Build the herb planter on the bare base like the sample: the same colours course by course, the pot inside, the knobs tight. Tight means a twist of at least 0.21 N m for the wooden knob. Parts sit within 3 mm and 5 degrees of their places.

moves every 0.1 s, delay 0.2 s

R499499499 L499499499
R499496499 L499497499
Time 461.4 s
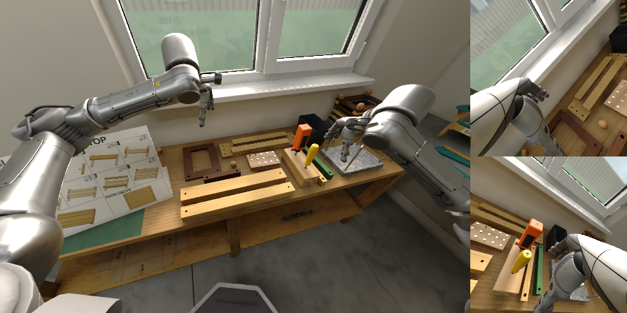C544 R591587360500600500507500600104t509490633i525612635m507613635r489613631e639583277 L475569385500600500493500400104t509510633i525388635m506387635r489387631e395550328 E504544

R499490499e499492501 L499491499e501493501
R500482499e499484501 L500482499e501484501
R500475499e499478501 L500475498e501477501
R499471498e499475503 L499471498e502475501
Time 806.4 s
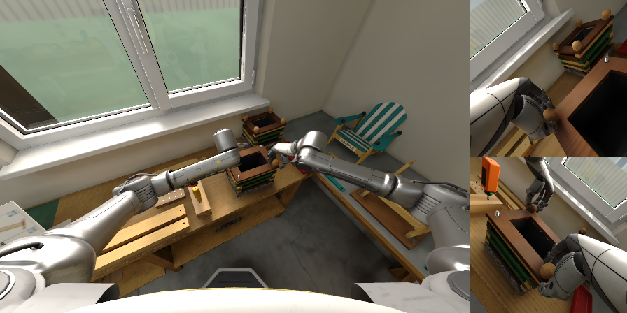C548 R551646373500600501435499576040t514523634i525578635m507578636r489579632e630589291 L492645386500600501514501401023t515469634i525430635m507430635r488436632e423609310 E500549

L498498499500529500500t503468487
L498498500500538500500t503469488m500510496
L497498500500542499500t503469488e465474507
L499498499500543499500t502469488i498521493
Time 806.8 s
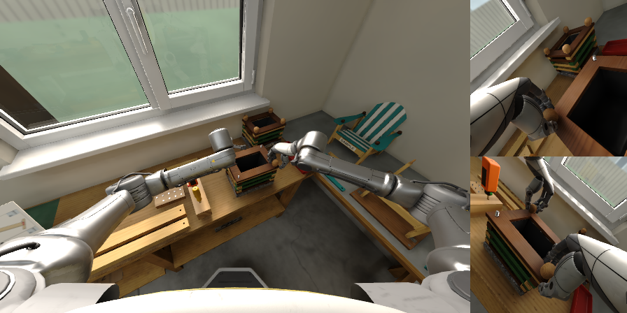C548 R551646373500600501435499576040t514523634i525578635m507578636r489579632e630589291 L492645386500600500486500401022t515468634i524430636m506430635r488436632e413605311 E500549

L499497498500544499500t502469488m500507497
L499497498500544499500t502469488
L500497498500544499500t502470488
L501497497500543500500t502471489i499524492m500506498
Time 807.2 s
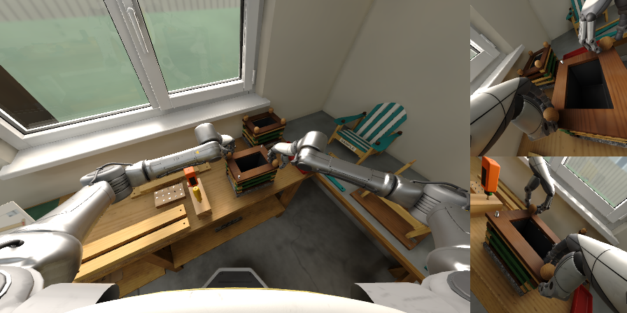C548 R551646373500600501435499576040t514523634i525578635m507578636r489579632e630589290 L492646386499600501439500421021t516468634i524429636m506432634r488436632e405596313 E500549

L501497497499536500500t501471489i499525491
L502497495499526499500t501472489
L502497493499515499500t501472489i498526491m500502499
L501497493499507500500t501472489
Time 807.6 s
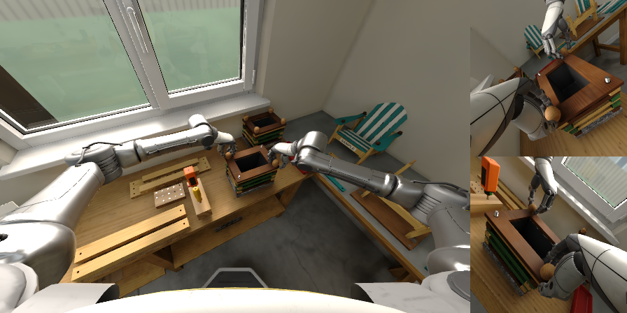C549 R551646372500600501435499576040t514523634i525578635m507578636r489579632e631589290 L491645387500600501406500465019t516466633i524427636m506435634r488436632e403582320 E500549

Lt500472489
Lt500472489
Lt500479493i499520494
Lt500493498i500507499m500501500
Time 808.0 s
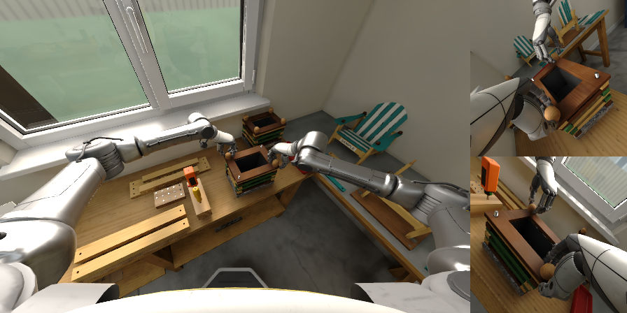C549 R551646372500600501435499576040t514523634i525578635m507578636r489579632e631589290 L491645386501600501403501477019t516466633i524427636m505435634r488436632e404580321 E500549

Lt500501500i500499500m500499500
Lr500499500
Li499499500m500498500r500498500
Lt500500499r500498500
Lt500502500i500498500m501497500r500496500
Lt499506500i500495499m501493500r500492500
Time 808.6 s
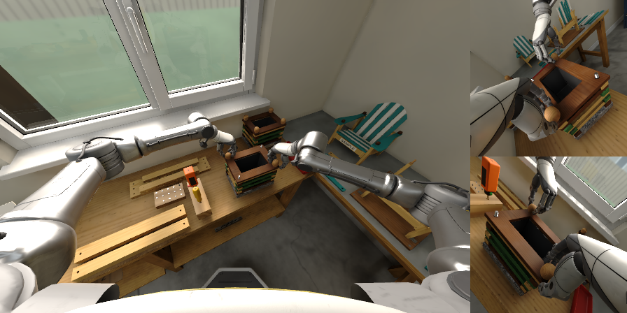C549 R551646372500600501435499576040t514523634i525578635m507578636r489579632e631589290 L491645386501600500403501478024t515469634i524424637m504433634r488434632e404580322 E500549

Lt499509500m502489500r500490500
Li501498499m502489500r500490500
Lt499503500i501501499m501495500
Lm500501500
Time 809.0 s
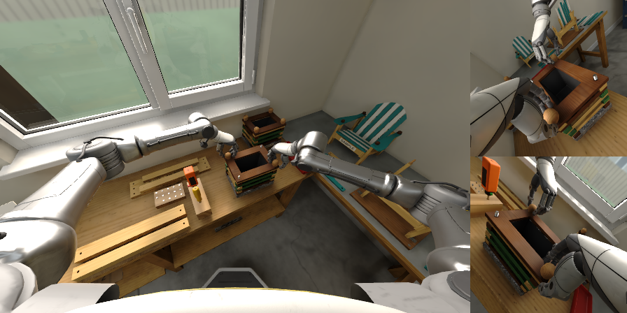C548 R551646373500600501435499576040t514523634i525578635m507579636r489579632e630589291 L492645386501600500402501478039t514476634i524420636m506423635r488425632e404580322 E500549

Li500501500
Lt500499500
hold
hold
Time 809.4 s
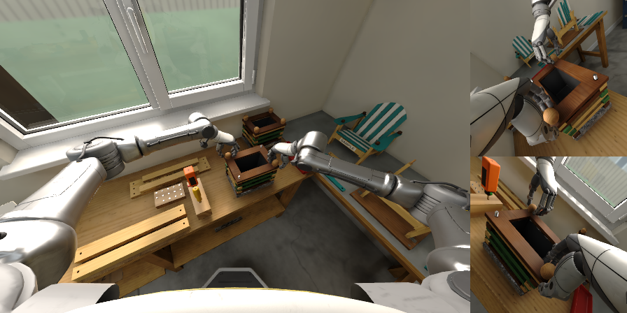C548 R551646373500600501435499576040t514523634i525578635m507578636r489579632e630589291 L492645386501600500402500478040t514477634i525421635m506422635r488420632e404580322 E500549

L501499498t500498500i500503500m500502500r500503500
L502499498t500497500i500502500m500500501r500506500
L502499498t501486498i499508499m500503500
Lt500499500i500502500m500502500r500502500
Li500504500m500505500r500504500
Li501503500m500505500r500506500
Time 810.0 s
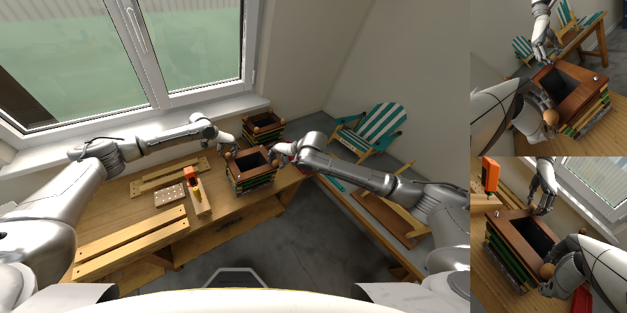C548 R551646373500600501435499576040t514523634i525578635m507578636r489579632e630589291 L492645386500600500402500478030t515472634i524427635m506424635r488426632e405580322 E500549

Li500504500m500505500r500506500
Li500504500m500505500r500506499
Lt500501500i500504500m500505500r500506500
Li500499500m500505500r500506500
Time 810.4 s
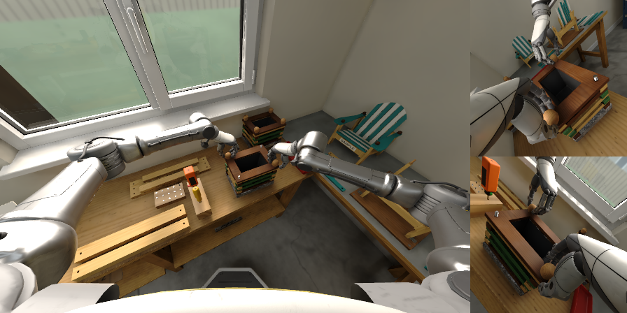C548 R551646373500600501435499576040t514523634i525578635m507578636r489579632e630589291 L492645386501600500402500478029t514475634i525430635m506429635r488431632e405580322 E500549

Lt501489498i499505498m500502498r500501500
Lt502476494i498512496m500505497
Lt502476494i499513496m500506497
Lt501480494
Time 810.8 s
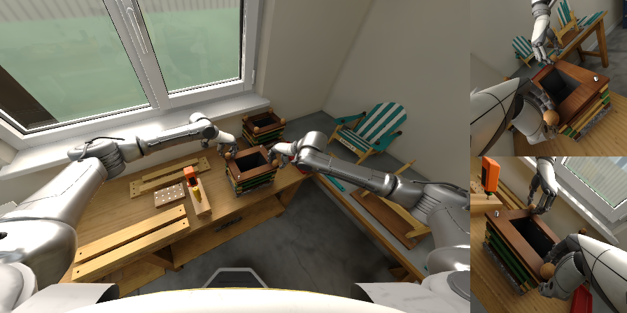C548 R551646372500600501435499576040t514523634i525578635m507578636r489579632e630589291 L493645386500600500402500478026t515474634i525431635m506432636r488438632e405580322 E500549

Lt502477493i498515495m500509497r500501500
Lt502477493
Lt501477493
Lt501477493
Lt502475492i498516495
Lt502472490i498517494m499509496
Lt502471489i498518493m499510496
L500498498t502471489
Lt502471490
Lt502471490
Lt502471490
Lt502471489
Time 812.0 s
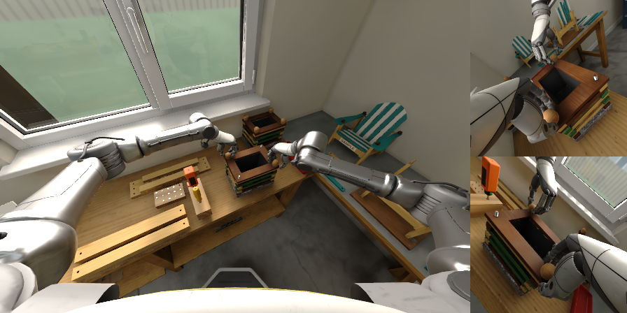C548 R551646372500600501435499576040t514523634i525578635m507578636r489579632e630589290 L492645386500600500402500478022t515471634i526432635m506432635r488437631e405580322 E500549

L500498498501505500500t502471489
L500498497501513500500t502471490
L500498498500523500500t502471490
L500498498500533500500t502471490
L500497498500540500500t502471490i497519493m501508497
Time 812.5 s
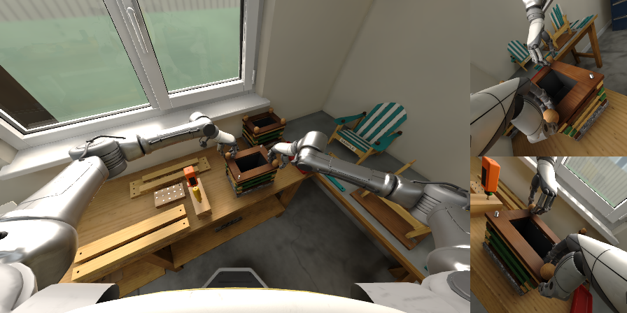C548 R551646372500600501435499576040t514523634i525578635m507578636r489579632e631589290 L493645386500600501400500494022t515470633i525432635m505433635r488437631e408579324 E500549

L500497498500543501500t501471490
L500497497500540501500t501472490
L500497496500532501500t501472490
L500497498500521500500t500485496i499509497m500505498
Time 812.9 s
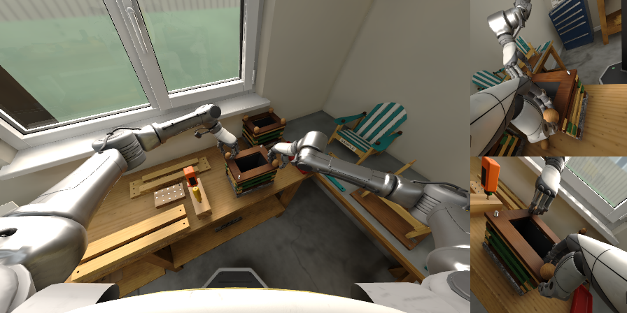C549 R551646372500600501435499576040t514523634i525578635m507578636r489579632e630589290 L492645385501600500409501542022t515470634i525432635m506432635r488437631e419578328 E500549

L500497499500510501500t500499500i501499500m499501500
Lt500500499m499500500r500499500
Lt500500499i500499500m499499500
Li500499500r500498500
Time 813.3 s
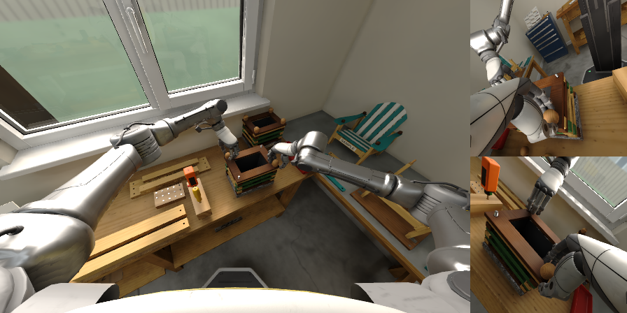C549 R551646372500600501435499576040t514523634i525578635m507578636r489579632e630589290 L492645385501600500422501563025t515472634i525431635m505432636r488437631e430576331 E500549

Lt500499500i500498500m500498499r500498500
Lt500502500i500495500m500495499r500495500
Lt499506500i500492500m501491500r500490500
L499499498r500490500
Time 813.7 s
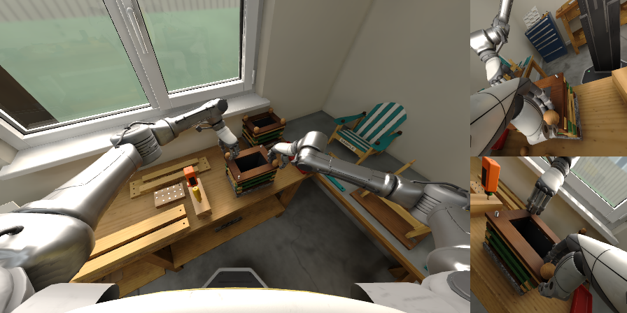C548 R551646372500600501435499576040t514523634i525578635m507578636r489579632e630589290 L492645385500600500422500563028t515474634i525429635m505430635r488435631e431575332 E500549

Lt500502500r500490500
Lt500499501m501499500
hold
Li499500500
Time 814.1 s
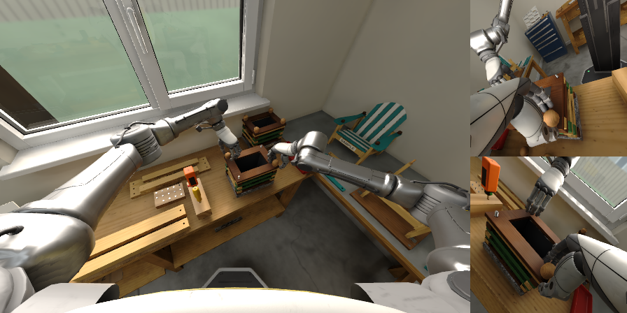C548 R551646372500600501435499576040t514523634i525578635m507578636r489579632e630589290 L492645385500600500422500563041t514479633i525422635m506422636r488422631e431575332 E500549

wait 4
L498499499
hold
hold
L499499498
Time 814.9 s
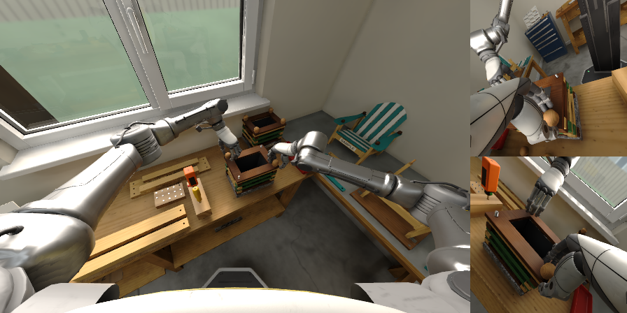C548 R551646372500600501435499576040t514523634i525578635m507578636r489579632e630589290 L492645385500600500422500563040t514478634i525422635m506422635r488420631e431575331 E500549

hold
R499497499 L499498498
R499489499 L499489498
R499478498 L498478498
R499466498 L492465498500498500500e486484503
R499460498t500498500i500502500m500502500r500502500 L485459497500495500500t500501500i500499500m500498500r500499500e474480500
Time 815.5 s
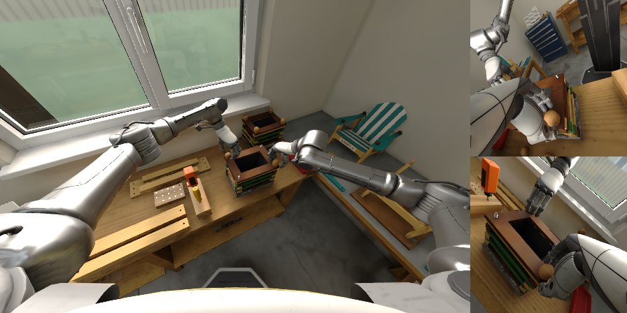C548 R551643372500600501435499576040t514523634i525578635m507578636r489579632e630588290 L492643385500600500422500563040t514478634i525422635m506422635r488420631e430575331 E500549

R498464498499499500500 L470465495500490499500t500502500i500498500r500498500e460483497
R498475498 L458478494499486499500m500498500e452492489
R498487499 L452490494499484500500
L456496495499486500500
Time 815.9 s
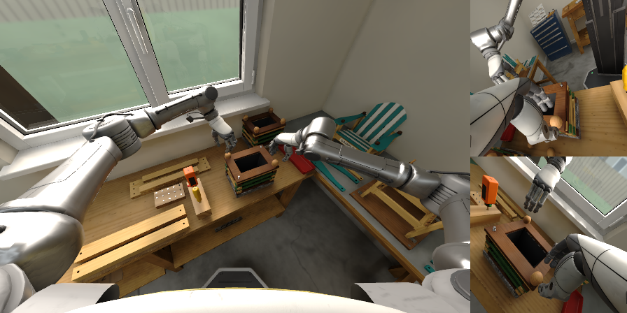C548 R551630372500600500434500575043t514521634i525580635m507580636r489581632e633581293 L484629384500600501417500555042t514479634i525420635m507420635r488419631e418568331 E500549

L467498496500489500500
L478498497500492500500
L489499497
hold
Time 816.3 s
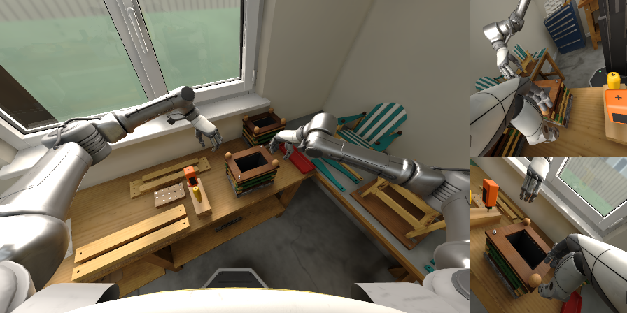C548 R551627372500600500434500575043t514521634i525580635m507580636r489581632e634579293 L469627383500600500408500539044t514479634i525420635m507419636r488419631e400567324 E500549

R500499499
L500500499
hold
hold
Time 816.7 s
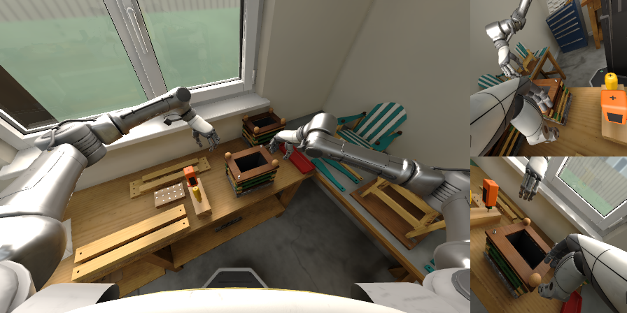C548 R551628372500600500434500575043t514521634i525580635m507580636r489581632e634579293 L467627383500600500407500537044t514479634i525420635m507419636r488419631e397567323 E500549

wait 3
B501497500
B505490500
B510479500
B516468500
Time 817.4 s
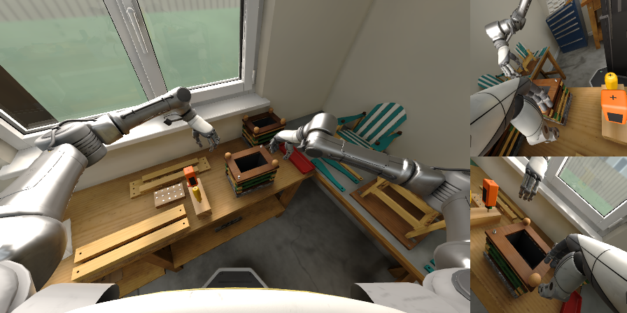C548 R552627372500600500434500575043t514521634i525580635m507580636r489581632e635579294 L467627383500600500407500537044t514479634i525420635m507419636r488419631e399568324 E500549

B521458499
B525449499
B528443499
B530439500
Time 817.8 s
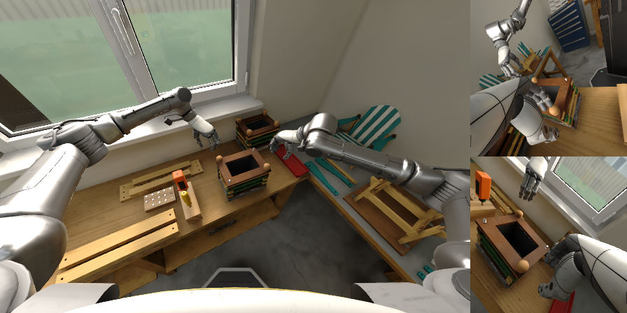C548 R552628373500600500434500575043t514521634i525580635m507580636r489581632e634579294 L468627383500600500407500537044t514479634i525420635m507419636r488419631e399568324 E500549

B531438500
B530439500
B529442499
B526447499
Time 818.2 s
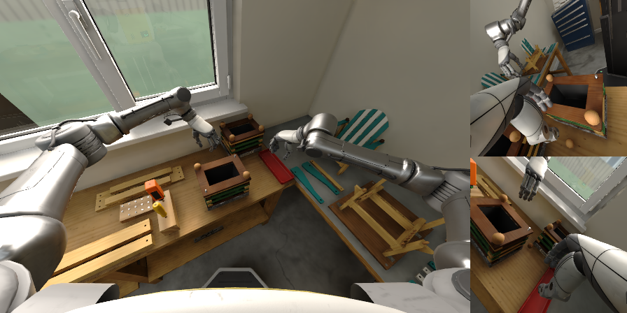C548 R551627372500600500434500575043t514521634i525580635m507580636r489581632e630579292 L467627383500600500407500537044t514479634i525420635m507419636r488419631e394568321 E500549

B523454499
B518463500
L497499498500500499500 B513473500
B507484500
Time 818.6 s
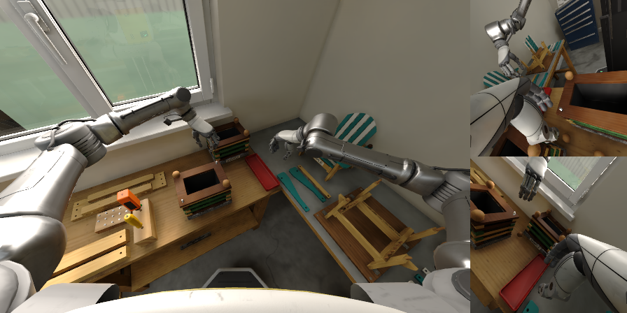C549 R551628372499600500434500575043t514521634i525580635m507580636r489581632e632578293 L466627382499600500407500537044t514479634i525420635m507419636r488419631e396567322 E500549

hold
hold
hold
hold
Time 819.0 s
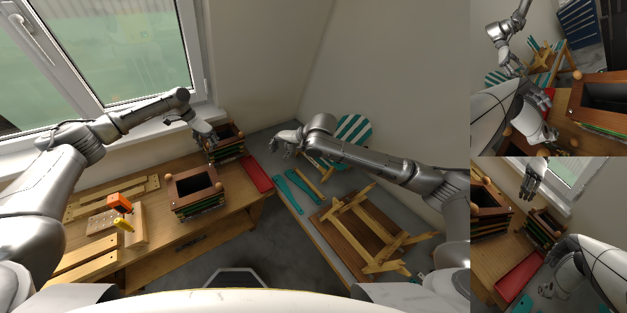C549 R550627372500600500434500575043t514521634i525580635m507580636r489581632e633578293 L466627382500600500407500537044t514479634i525420635m507419636r488419631e396568322 E500549

hold
hold
hold
hold
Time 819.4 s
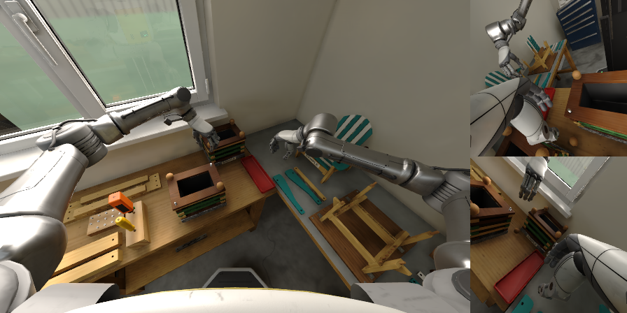C548 R551628372500600500434500575043t514521634i525580635m507580636r489581632e634579293 L467627383500600500407501537044t514479634i525420635m507419636r488419631e398568323 E500549

hold
L499499498
L499498499
L496490497500499500500
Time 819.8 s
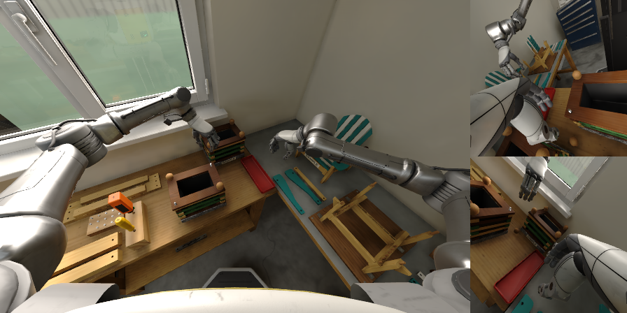C548 R551627372500600500434500575043t514521634i525580635m507580636r489581632e634579294 L467627383500600500407500537044t514479634i525420635m507419636r488419631e398568323 E500549

L491479495500497500500
L480471493500493500500
L469472493500490500500
L464496496500489500500
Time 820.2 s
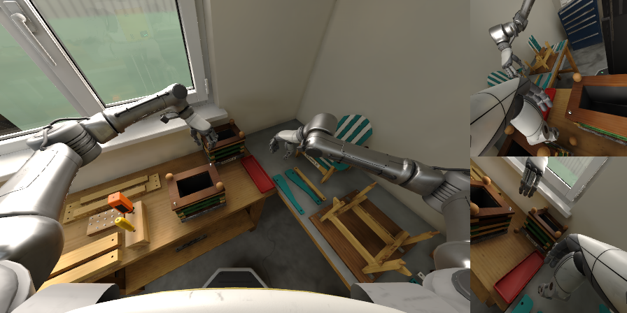C548 R551628372500600500434500575043t514521634i525580635m507580636r489581632e633578293 L464622382500600500406500534044t514479634i525420635m507419636r488419631e395566322 E500549

L467524500500490500500
L472545503500491500500e493519490
L476550505500493500500e499521493
L480551504500494500500e504524495
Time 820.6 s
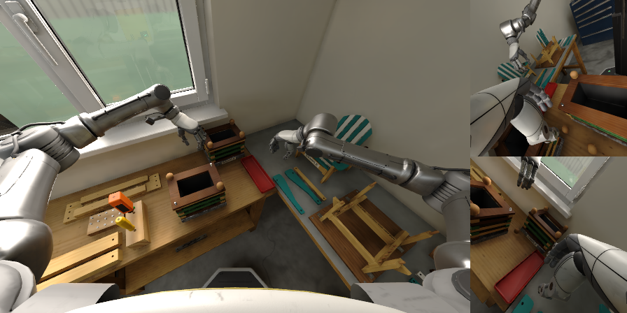C548 R551627372500600500434500575043t514521634i525580635m507580636r489581632e634579294 L452624382500600500402500520044t514479634i525420635m507419636r488418631e385565316 E500549

L483551502500494500500e506525495
L487551499501495500500e508525496
L491552498501496500500
L495551496501497501500
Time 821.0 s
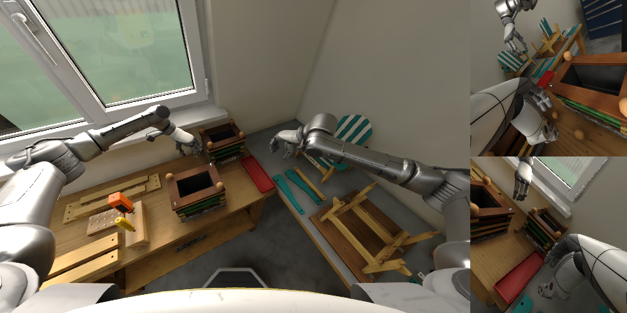C548 R551627372500600500434500575043t514521634i525580635m507580636r489581632e634578293 L443648383501600499401501511044t514479634i525420635m507419636r488418631e385576312 E500549

L500548494501498501500
L503537494
L503525494500499500500
L502512496
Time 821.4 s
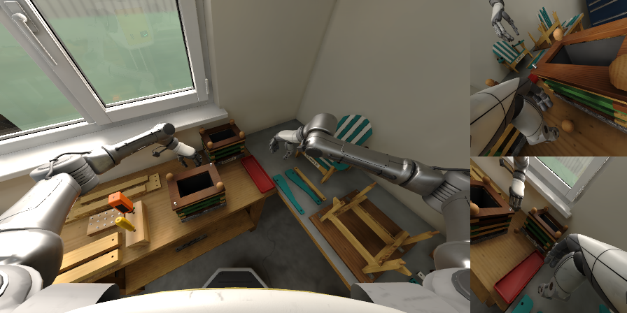C548 R551628372500600500434500575043t514521634i525580635m507580636r489581632e634579293 L442668382500600500400500507044t514479634i525420635m507419636r488418631e390586310 E500549

hold
L501499499
hold
hold
hold
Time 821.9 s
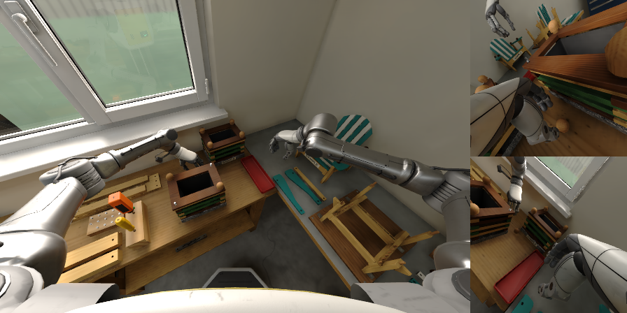C548 R551627372500600500434500575043t514521634i525580635m507580636r489581632e634579294 L443671381500600500400500507044t514479634i525420635m507419636r488418631e391588310 E500549

L500498499
hold
L501498499
hold
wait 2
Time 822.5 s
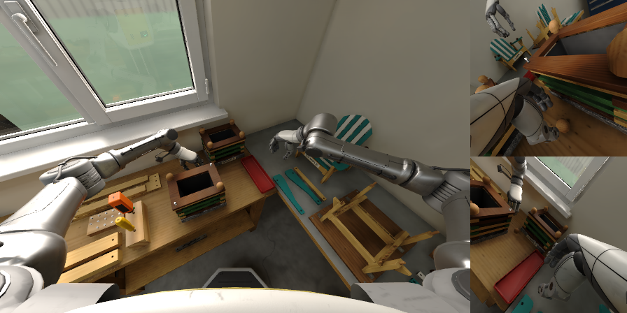C548 R551627372500600500434500575043t514521634i525580635m507580636r489581632e634579294 L443671381500600500400500507044t514479634i525420635m507419636r488418631e391588310 E500549

L499508499
L499519500
L499529500e521513506
L499532500e524514506
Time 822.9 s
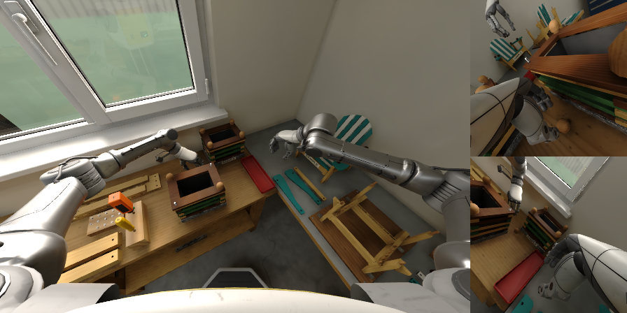C548 R551627372500600500434500575043t514521634i525580635m507580636r489581632e634579294 L443673381500600500400500507044t514479634i525420635m507419636r488418631e393590310 E500549

L499528499e522512505
L500520498
L500509499
hold
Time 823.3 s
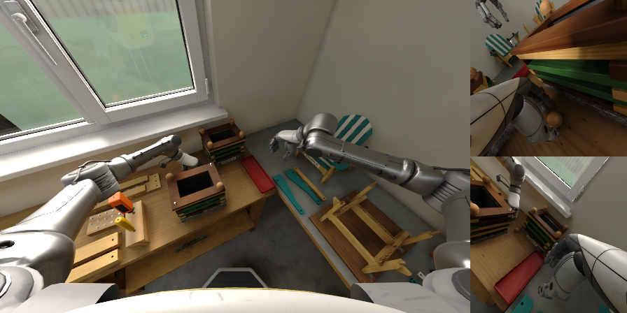C548 R551627372500600500434500575043t514521634i525580635m507580636r489581632e634578293 L442684381501600499400501507044t514479634i525420635m507419636r488418631e399594311 E500549

hold
Lt501497500i500501500m500502500r500502500
L500499498t501493500i500505500m500506500r500505500
Lt502490500i500508500m500509500r500509500
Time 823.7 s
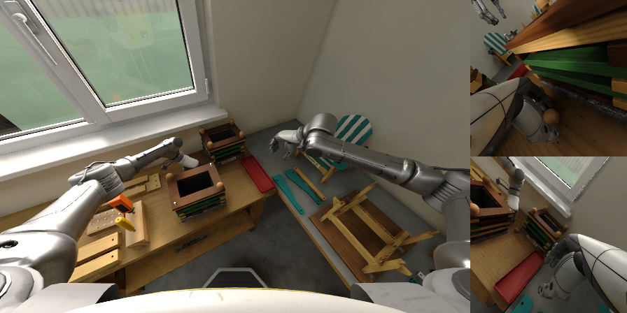C548 R551627372500600500434500575043t514521634i525580635m507580636r489581632e634578294 L442687382500600500400500507043t514479634i525420635m507419636r488419631e401595312 E500549

Lt501495500i500510500r500510500
L499499499t501495500i500505500m500506500r500505500
Lt500500499i501500500m500502500r500505500
L500499499t501487497i500505499m500503499r500504500
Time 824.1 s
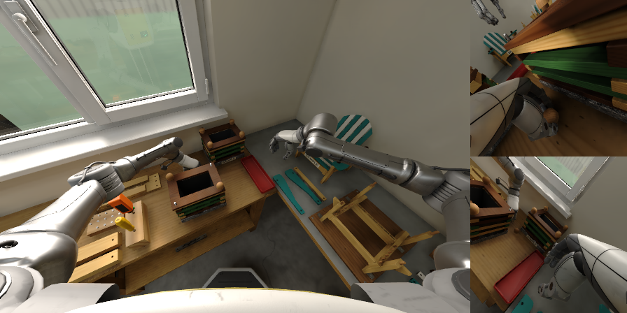C548 R551627372500600500434500575043t514521634i525580635m507580636r489581632e634578294 L442687382500600500400500507027t515471635i525428636m506428636r488429631e401595312 E500549

Lt502476492i499512496m500506497
Lt502476492i498513496
Lt502479493i498514496m500508497
Lt501480494r500501500
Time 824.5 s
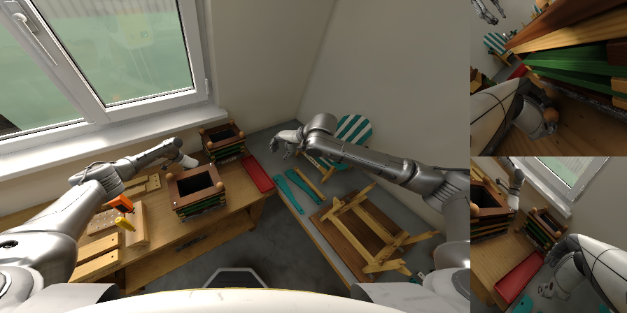C548 R551627372500600500434500575043t514521634i525580635m507580636r489581632e634578294 L442687382500600500400500507022t516467633i525428635m507429635r488433631e401595312 E500549

Lt501480494
Lt501480494
L500497498t501481494m500507498
R499498497 L500486498t501481494i498513496
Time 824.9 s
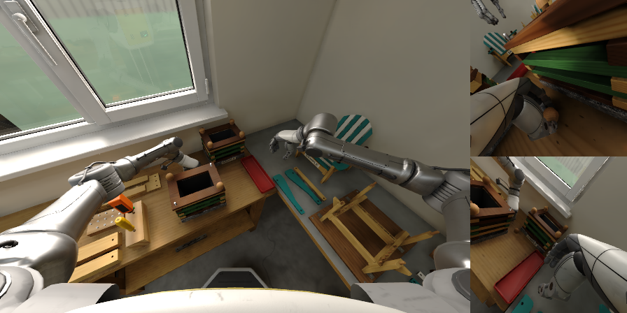C548 R551627372500600500434500575043t514521634i525580635m507580636r489581632e634578294 L442687382500600500400500507022t516468634i525429635m507430635r488434631e401595312 E500549

R498497496 L500472499501499500500t501481494
L499456499501495500500t501482495
L499446498500490500500t501481494e466474493
R500498498 L499440498499487499500t501481494e466469492
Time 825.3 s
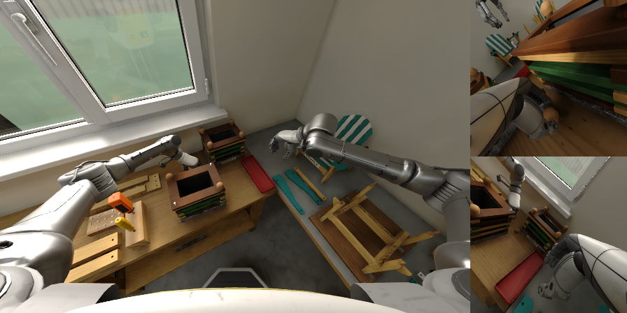C548 R551627371500600500434500575043t514521634i525580635m507580636r489581632e634578293 L442680382500600500400500506022t516468634i525429635m507430635r488434631e397593311 E500549

L501439498499486499500t502479493i498514496
L504440497500485500500t502476492i498515495m499508497
L509444493500484500500t502475491i498516495
L519451485500483499500t502475492
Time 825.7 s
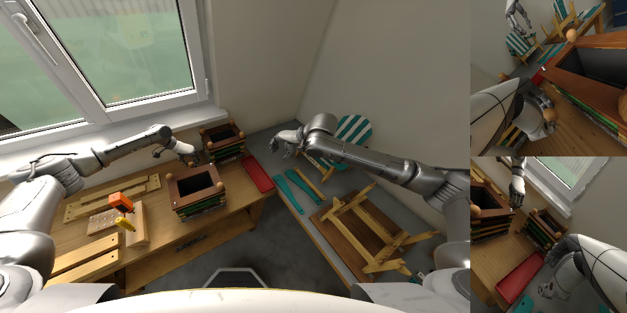C548 R551627371500600500434500575043t514521634i525580635m507580636r489581632e634578293 L443653381499600500401500485022t516468634i525429635m507430635r488434631e379578305 E500549

L529461476499482499500t502476492
L539475469499483500500t502476492
R500499499500501500500 L544484467499484499500t501477492
L545484467500486499500t501478492i498515495
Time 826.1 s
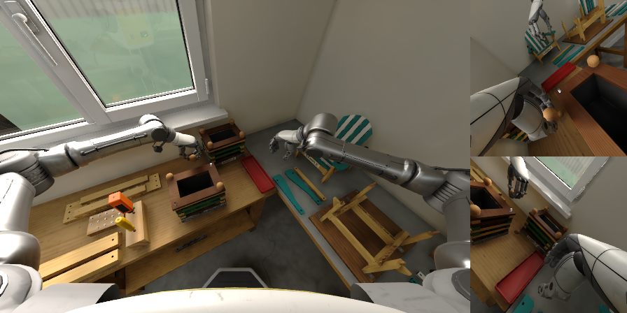C548 R551627371500600500434500575043t514521634i525580635m507580636r489581632e634578294 L453637373499600500408499461022t516467634i525429635m506430635r488434631e372571301 E500549

L540479471500487499500t501479493
L529479477500489499500t501479493m500507497
R500499499 L519484484500492499500t501479493
L509491492t501479493
